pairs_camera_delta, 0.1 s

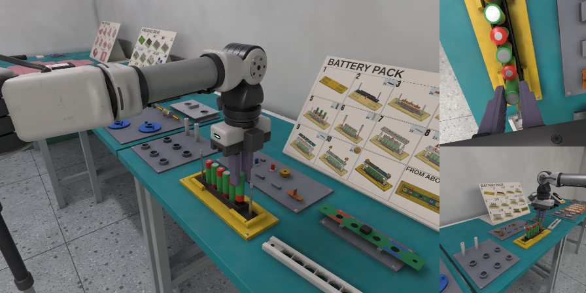R 42 62 598, 1 89 45, 80 -28 53, 17. Base. Camera 409, -1 -89 -45

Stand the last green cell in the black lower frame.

position x=+0 y=+4 z=+2 rotation rx=-0.1 ry=-0.2 rz=+0.4 grip=-5
